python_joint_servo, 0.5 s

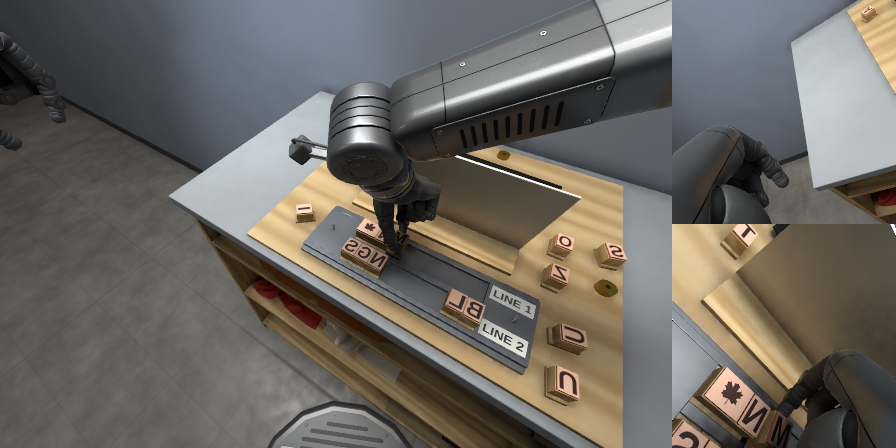R joints 135 9 -117 109 100 -85 109, 419 -50 919, -26 -16 -95, 88 -44 -17, 14, tips 15 27 124, 16 67 125, 7 45 62, -10 43 56, -22 42 51. L joints 149 83 -96 110 99 -94 19, 391 399 1106, 0 0 -100, -98 17 0, 25, tips 15 -19 124, 15 -75 125, 6 -43 74, -10 -40 66, -21 -39 59. Torso joints 194. Base. Head 7 42. Camera 147 13 1271, 63 9 -77, 12 -99 -2
right.servo_j([2.361, 0.160, -2.043, 1.895, 1.746, -1.491, 1.901])
right.gripper.move(0.014)
right.move_thumb(0.015, 0.027, 0.124)
right.move_index(0.016, 0.067, 0.125)
right.move_middle(0.007, 0.045, 0.062)
right.move_ring(-0.010, 0.043, 0.056)
right.move_little(-0.022, 0.042, 0.051)
left.servo_j([2.600, 1.457, -1.680, 1.923, 1.736, -1.642, 0.337])
left.gripper.move(0.025)
left.move_thumb(0.015, -0.019, 0.124)
left.move_index(0.015, -0.075, 0.125)
left.move_middle(0.006, -0.043, 0.074)
left.move_ring(-0.010, -0.040, 0.066)
left.move_little(-0.021, -0.039, 0.059)
torso.move(0.194)
base.move(0.000, 0.000, 0.000)
head.move(0.120, 0.739)

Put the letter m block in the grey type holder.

right.servo_j([2.324, 0.165, -2.024, 1.881, 1.716, -1.513, 1.903])
right.gripper.move(0.000)
right.move_thumb(0.015, 0.037, 0.122)
right.move_index(0.017, 0.057, 0.122)
right.move_middle(0.007, 0.044, 0.063)
right.move_ring(-0.010, 0.044, 0.055)
right.move_little(-0.021, 0.041, 0.052)
left.servo_j([2.601, 1.457, -1.679, 1.921, 1.736, -1.643, 0.336])
left.move_thumb(0.016, -0.019, 0.124)
left.move_ring(-0.010, -0.041, 0.066)
